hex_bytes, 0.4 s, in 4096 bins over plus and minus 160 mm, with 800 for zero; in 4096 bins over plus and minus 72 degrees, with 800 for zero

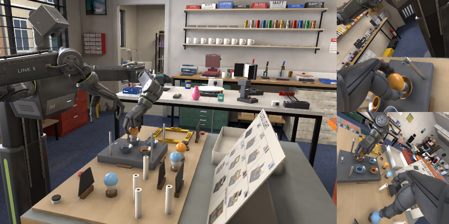R -190 227 770, 0 100 0, 87 0 48, 68, tips 13 -1 105, 20 80 105, 5 79 105, -8 34 55, -18 33 50. L -143 366 1039, 0 100 0, 77 0 63, 37, tips 12 -13 104, 20 -63 105, 5 -63 105, -9 -36 47, -18 -35 43. Base. Camera 476, 1 26 97, 100 -3 0

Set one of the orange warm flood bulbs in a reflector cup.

8008008008008008002908008008008008008008008008008008008008008008008028058057F28014667F27E38D381881079980580077C81B800800800800800800800800800
